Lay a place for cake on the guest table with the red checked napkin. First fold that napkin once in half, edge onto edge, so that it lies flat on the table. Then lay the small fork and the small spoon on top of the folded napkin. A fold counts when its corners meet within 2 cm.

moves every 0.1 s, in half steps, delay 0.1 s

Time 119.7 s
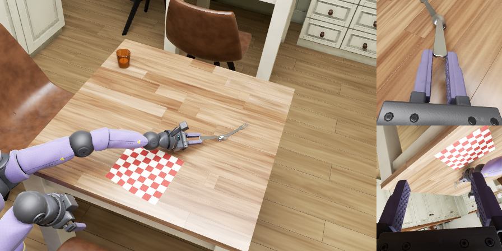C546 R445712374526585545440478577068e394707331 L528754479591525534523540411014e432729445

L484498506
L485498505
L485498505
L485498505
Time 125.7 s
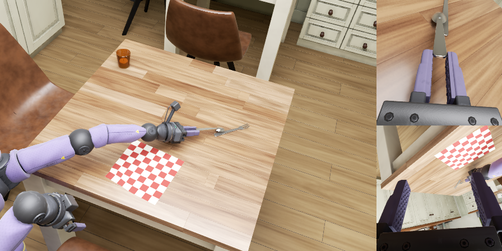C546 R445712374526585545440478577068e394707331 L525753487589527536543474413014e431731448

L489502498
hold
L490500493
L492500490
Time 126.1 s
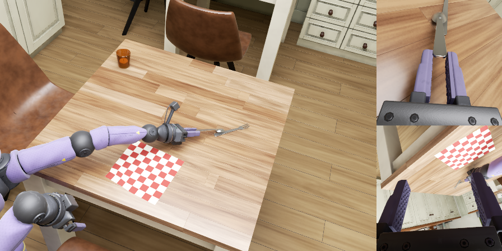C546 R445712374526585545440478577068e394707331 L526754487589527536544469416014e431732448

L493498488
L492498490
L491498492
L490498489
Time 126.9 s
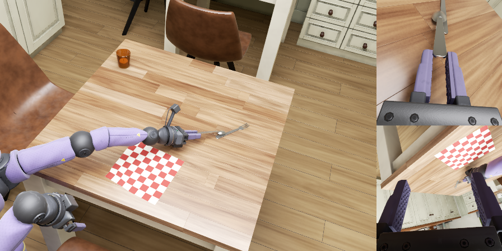C546 R445712374526585545440478577068e394707331 L527754484589527536544469416014e432731447

L492500490
L492500490
L492498490
L493498488
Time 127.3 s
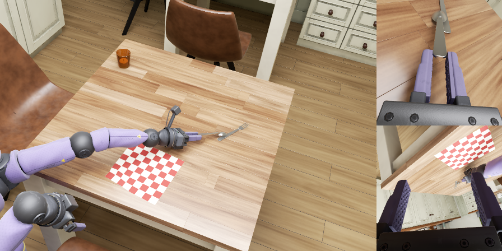C546 R445712374526585545440478577068e394707331 L527754482589527536544469416014e432731446

L492498490
L490498493
hold
hold
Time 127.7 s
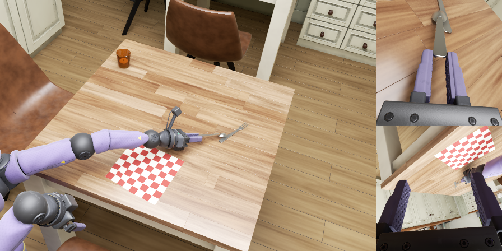C546 R445712374526585545440478577068e394707331 L528754481589527536544469416014e432731445

hold
hold
L491496496
L491492496503500499500
L492488495517506507500
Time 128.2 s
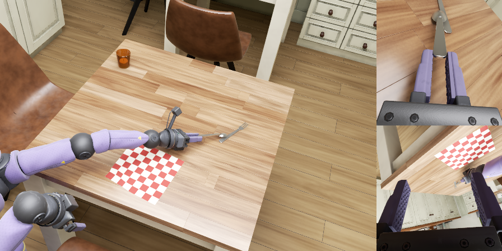C546 R445712374526585545440478577068e394707331 L528754481589527536544469416014e432731444

L491488492533512515500
L492492490551518521500
L495496489565522526500
L495500489560522525500
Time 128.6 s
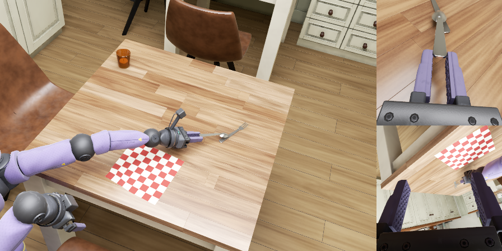C546 R445712374526585545440478577068e394707331 L528752480589528535536502407014e433730443

L494502491547518519500
L492504495527510510500
L489506498
hold
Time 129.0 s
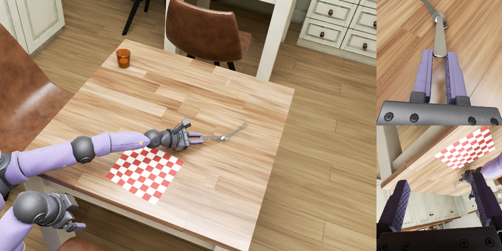C546 R445712374526585545440478577068e394707331 L529753479590529534524533409014e433732442

L488500497500500500500
L487500498
L484500502
L484498502
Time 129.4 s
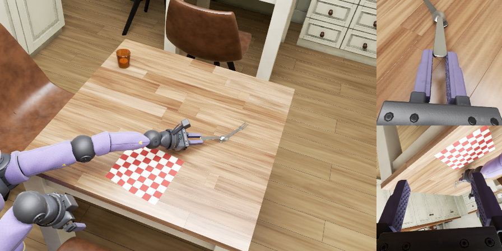C546 R445712374526585545440478577068e394707331 L529754479590529534524533409014e433732443

L486498500
L484498502
L484498502
L484498502
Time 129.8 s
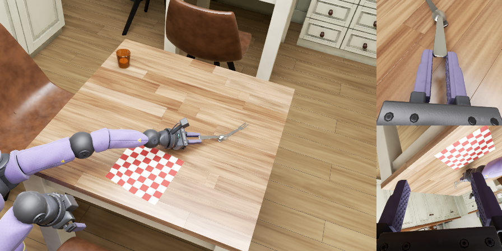C546 R445712374526585545440478577068e394707331 L527754480590529534524533409014e432730444

L485498505
L485500505
L486498503
L486498503
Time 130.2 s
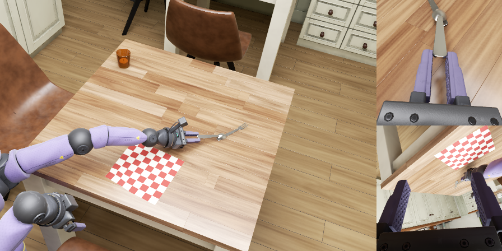C546 R445712374526585545440478577068e394707331 L526754481590529534524533409014e431728446

L486498503
L486498503
L486498503
L487498506
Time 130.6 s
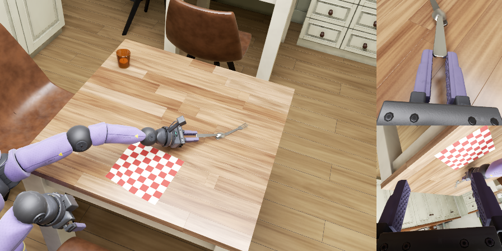C546 R445712374526585545440478577068e394707331 L525754482590529534524533409014e430727448

L488498504
L489498502
L489498502
hold
